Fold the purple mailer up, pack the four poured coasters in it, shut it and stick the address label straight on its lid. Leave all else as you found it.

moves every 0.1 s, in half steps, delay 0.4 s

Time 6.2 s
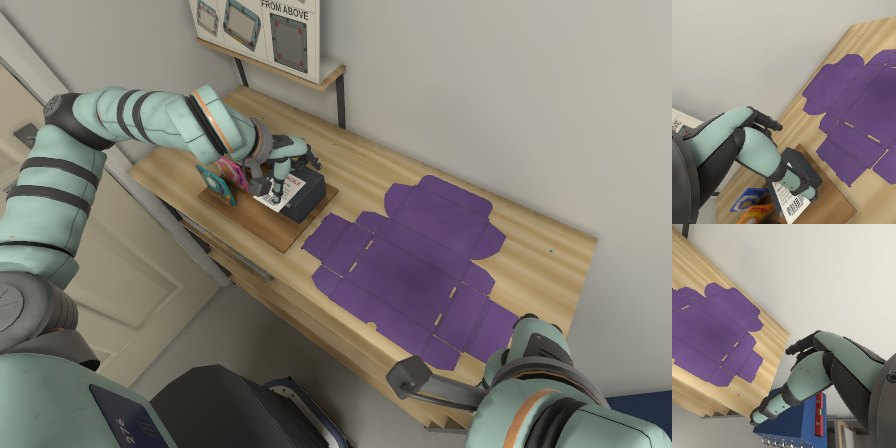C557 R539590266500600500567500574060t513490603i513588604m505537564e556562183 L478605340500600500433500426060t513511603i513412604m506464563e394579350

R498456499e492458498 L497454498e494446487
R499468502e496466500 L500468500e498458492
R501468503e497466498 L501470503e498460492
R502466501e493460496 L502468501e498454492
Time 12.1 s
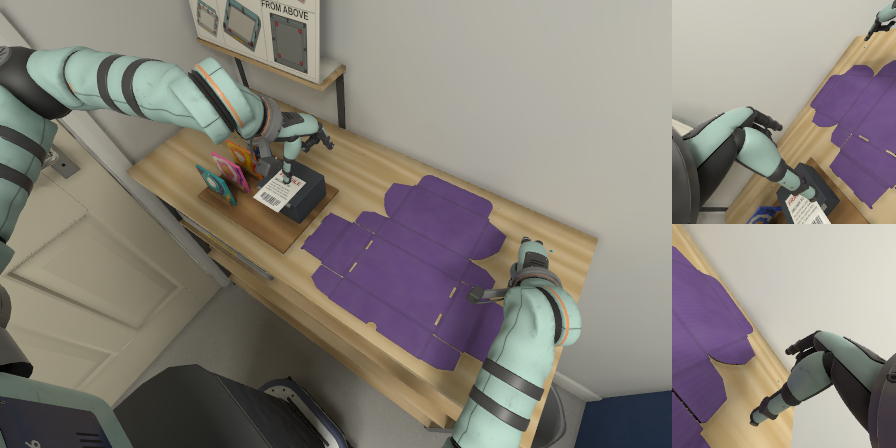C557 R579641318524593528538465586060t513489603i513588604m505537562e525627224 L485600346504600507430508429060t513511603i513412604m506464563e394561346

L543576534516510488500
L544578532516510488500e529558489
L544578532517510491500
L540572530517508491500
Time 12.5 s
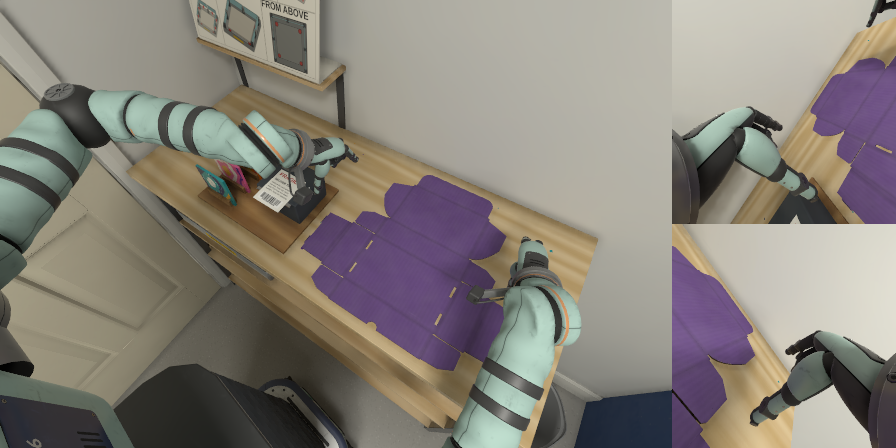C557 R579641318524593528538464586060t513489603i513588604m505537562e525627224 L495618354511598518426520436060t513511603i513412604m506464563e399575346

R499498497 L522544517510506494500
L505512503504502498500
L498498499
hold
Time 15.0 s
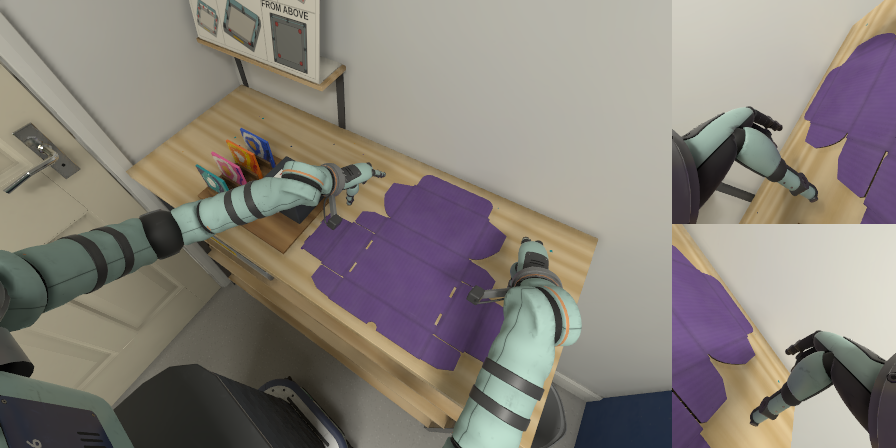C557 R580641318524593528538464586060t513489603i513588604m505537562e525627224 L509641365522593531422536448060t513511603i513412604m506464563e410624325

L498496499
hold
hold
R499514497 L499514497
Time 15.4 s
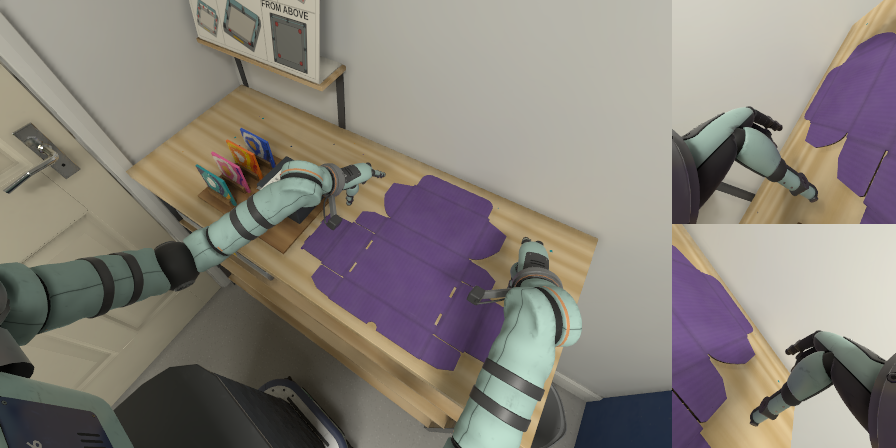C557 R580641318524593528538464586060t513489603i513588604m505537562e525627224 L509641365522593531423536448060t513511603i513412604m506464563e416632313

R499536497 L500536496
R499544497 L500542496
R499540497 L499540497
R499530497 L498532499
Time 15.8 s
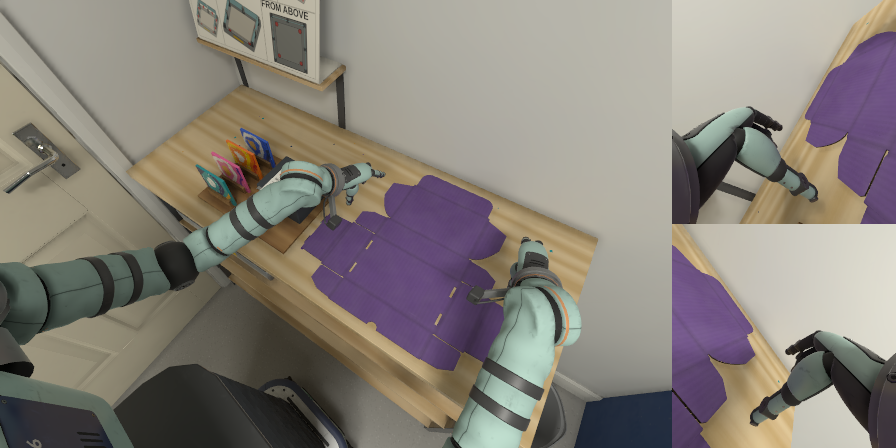C557 R580642318524593528538464586060t513489603i513588604m505537562e525627224 L509641365522592532423536448060t513511603i513412604m506464563e416632313

R497520498 L498520499
R497516498 L499516497
R499514497 L499514497
R499508497 L498508499
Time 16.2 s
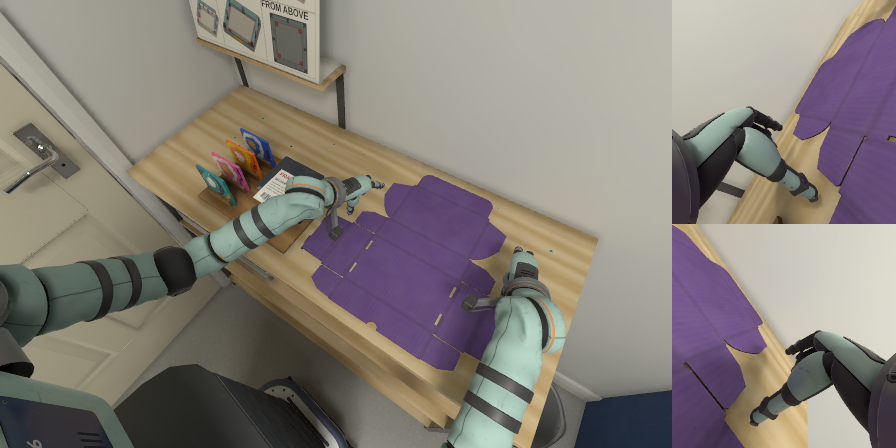C557 R580651318524593528538465586060t513489603i513588604m505537562e524628223 L509651365522592532423536448060t513511603i513412604m506464563e415634311

hold
hold
hold
R499500495 L502498492
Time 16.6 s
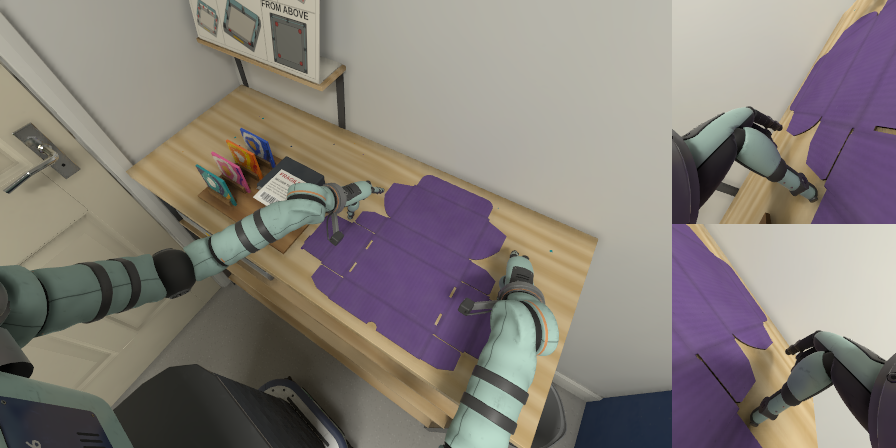C557 R580655318524593528538464585060t513490603i513588604m505537562e524629223 L509655365522592532423536448060t513510603i513412604m506464563e414635310

R494498490 L503494483
R491496483t501498499 L498494478t501501500
R487496474t501497499 L492494474
R481496464 L485494466
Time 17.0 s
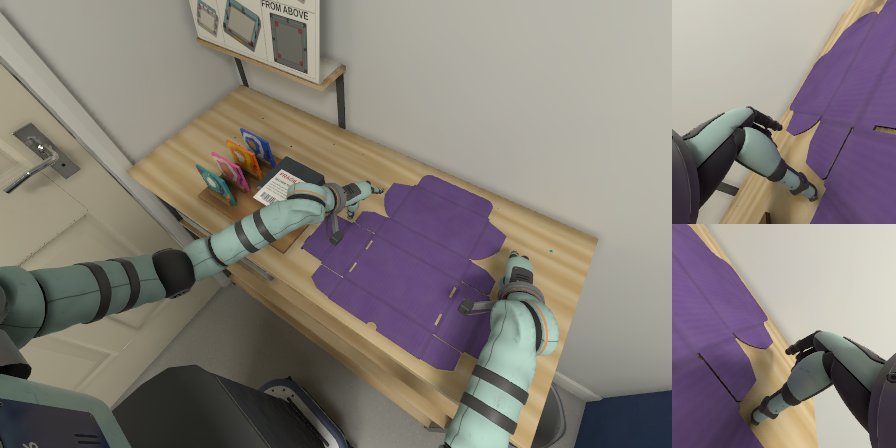C557 R579655317524593528538465586059t512491604i513588604m505537562e524628223 L509655364521593531423536448060t512510603i513412604m506464563e415635310

R477498459t500497499 L480496459
R478498458 L478496458e477514484
R480498459t500498499 L477496459e472508496
R481498469 L482498467e480508495
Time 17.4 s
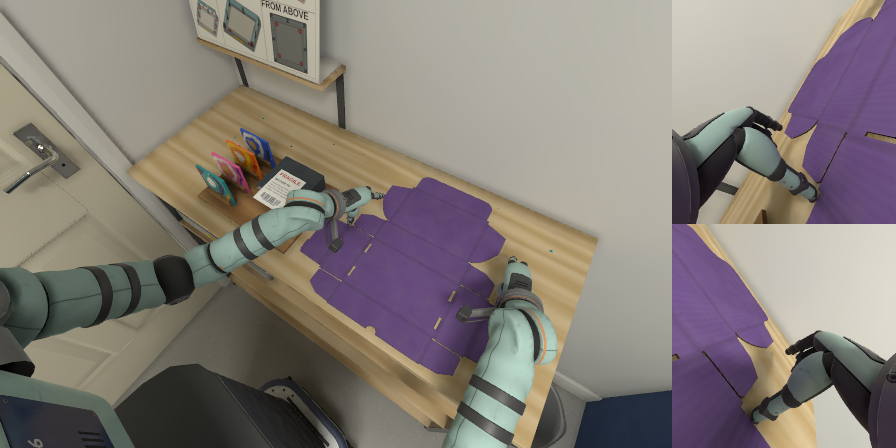C557 R578655313524593528538465586059t513490603i513588604m505537562e522631220 L509654359522592532423536448060t512511603i513412604m506464563e414637307

R487498479 L490500478
R495498488t500499500 L494500490
Rt501500500
R498498499
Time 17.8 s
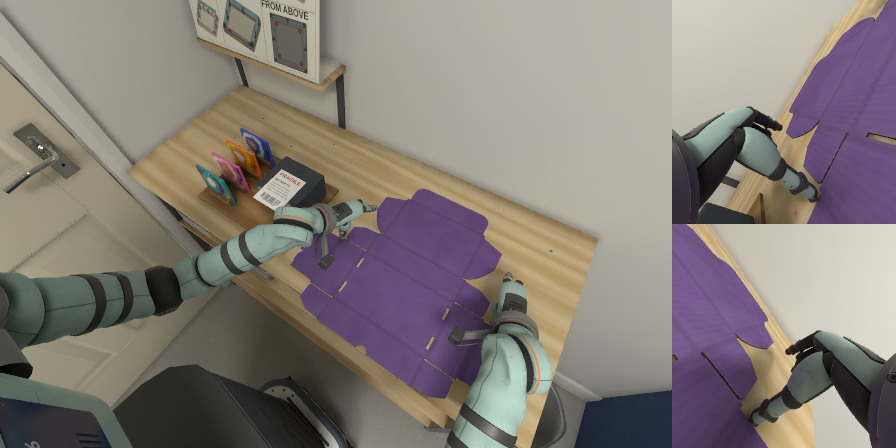C557 R573655305524593528538464586061t513489603i513588604m505537562e518637211 L504654350522592532423536448060t512510603i513412604m506464563e408640304

Lt502502500
L498498499
Rt502501500
hold
Rt502502500 Lt503502500
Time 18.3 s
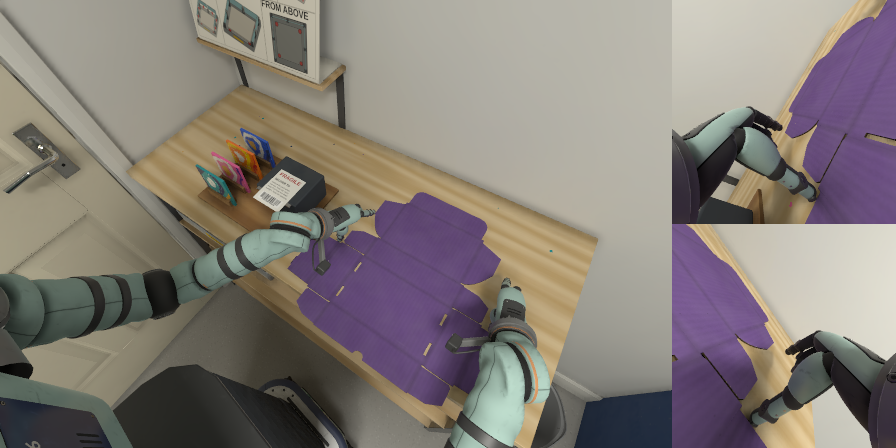C557 R572655303524593528538465586061t513488603i513588604m505537562e517639209 L503654348521592532423536448059t512510603i513412604m506464563e407641302

Rt501502500
Rt500503500
hold
Rt499500501
Rt497499501
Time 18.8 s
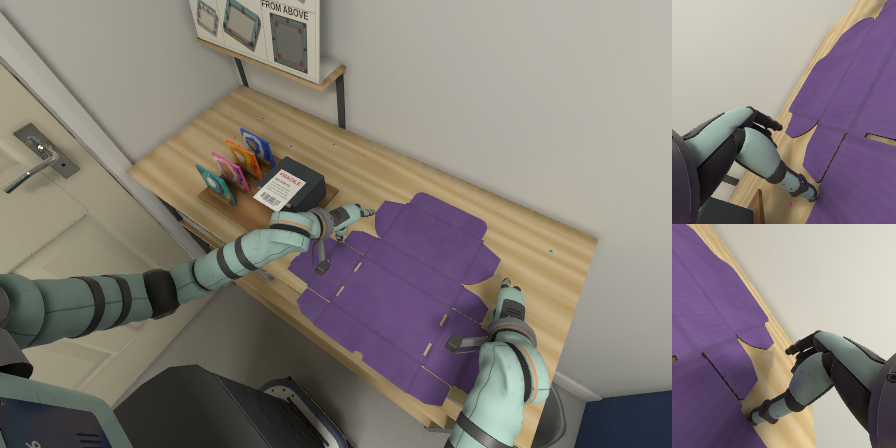C557 R572655303524593528538465586060t514489602i513588604m505537562e517639209 L503654348521592531423536448060t512510603i513412604m506464563e407641302

Rt497498501
Rt500499500
Rt501499500
Rt501500500
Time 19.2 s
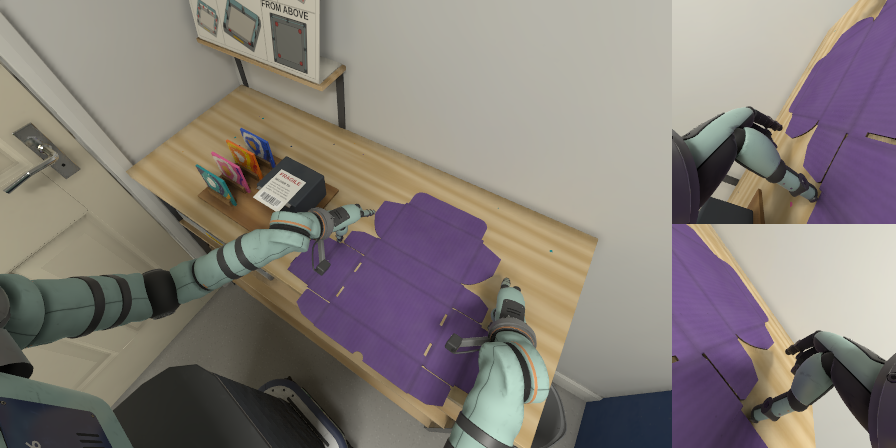C557 R572655303524593528538465586059t514491603i513588604m505537562e517639209 L503654348521592531422536448060t513511603i513412604m506464563e407641302

R501490498t500507501i499495501 L499492502t501492501i500505501
R504476500t500510499i499490496 L497480505t501488497i500510496
R504474500500494500500t500512494i500488492 L497472505501506498500t499485491i499512492
R497486498496480502500t500513488i500490489 L495480497502522501500t499487488i500510489
R489496499493468505500t500511488i500491488 L493488492502532504500t499490489i500509488
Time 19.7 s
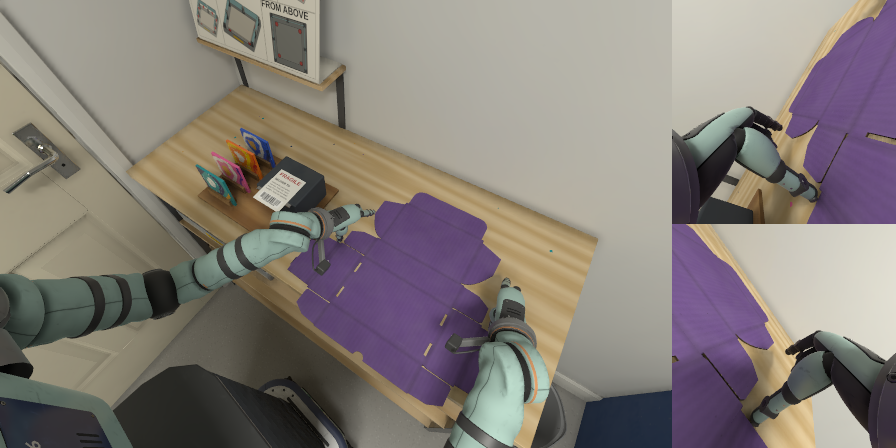C557 R572655303524593528538465586060t512489603i513588604m505537562e517639209 L503654348521592531422536448060t513511603i513412604m506464563e407641302

R488500498493464505500t500506496i500499499 L493492492502536504500t500495500i501504500m500500499
R488502498493462505500t500509499i501491498m501500498 L494494490502536501500t500501500i500499499
R489500499493462505500t500502498i500498498m501500500 L494492490502536501500t500499499i500500499
R489500499493464505500t500505498i501494497m500500499 L496492491502536504500t500491496i501509496m500500499
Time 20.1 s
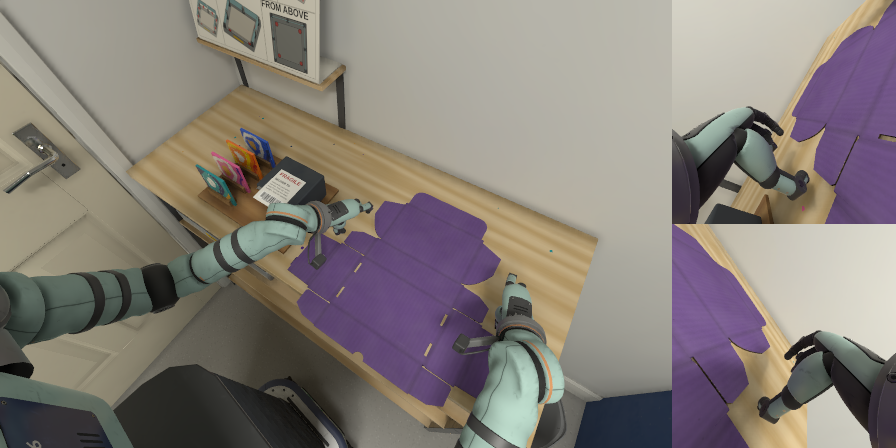C557 R572651303521594528532466588039t513503599i513573598m505537562e521637209 L503650349524592530419536454038t513495597i513427598m506464563e405640306

R489502499493464505500t501512496i502490496m500500498 L496494491502536504500t500501499i500499498m499500500
R488502500493464505500t500498499i500502499m500500501 L500492488500538504500t500500499i500499500
R488502500493464505500t500496499 L505492487500538504500t500502499i499498499m500500501
R488504500493462505500m500500502 L521494480497530505500t500500498
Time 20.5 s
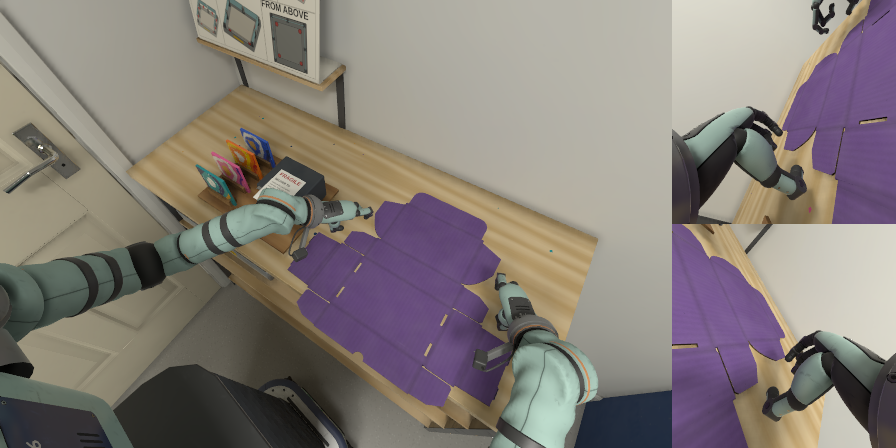C557 R570652303510596527506472596026t513513593i513565594m505537561e529631207 L502649347529592525409535479032t513491594i513430595m506464562e398634316

R490506501492462502500 L549498466492520507500
R491508500493464501500 L573502457488512509500i500500499
R490512501493464501500 L584506454488504509500
R490518501493470501500 L574518459489498507500
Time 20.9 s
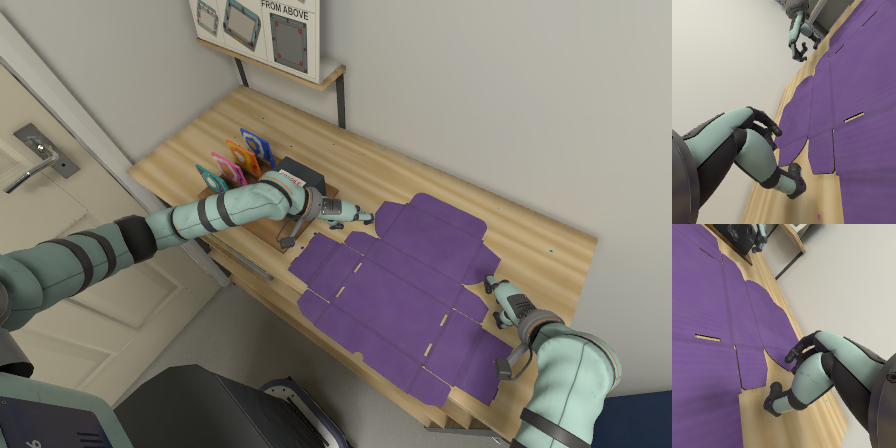C557 R567654303500597523480478595023t513515591i514564591m505536562e535625211 L502648344532593518405532506029t513489592i513431593m505464562e395626325

R493524501496480500500 L544540475493498505500
R490520501498490499500 L519550488
R485508505 L503542495
R485498505 L498526496
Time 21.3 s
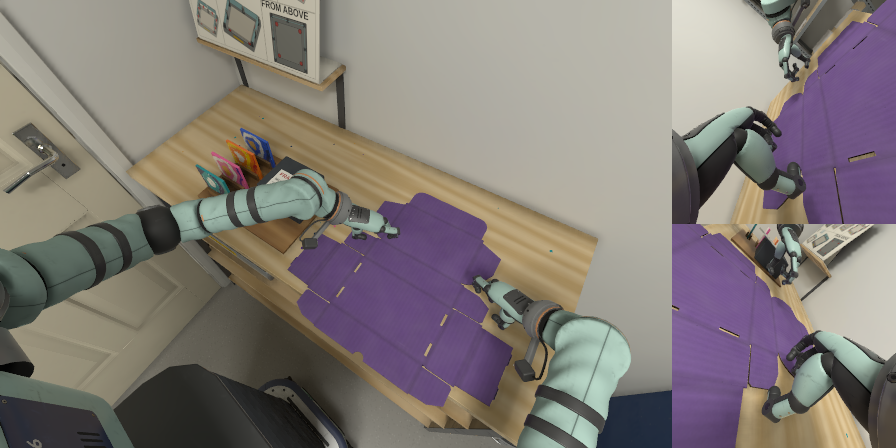C557 R565657303493598516454483587028t513512591i513567591m505537562e537618219 L517650336527596507404526513028t513489590i513433591m505464563e411622326

R489498503 L498510499
R493496505
R494494506
R492486507 Lt502501500
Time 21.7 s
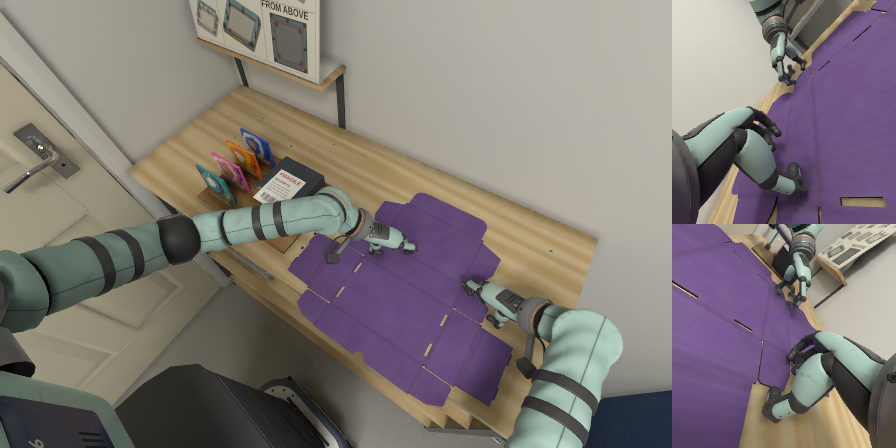C557 R563661304492599513445484582028t513511591i513567591m505537562e537615224 L524660332525597504404524512028t513489590i513432591m505464563e418624322

R492476507502500504500 Lt502501501
R488470509t503503498
R484470512502502501500t503504498 Lt502501501
R480472514t504505497 Lt502501500
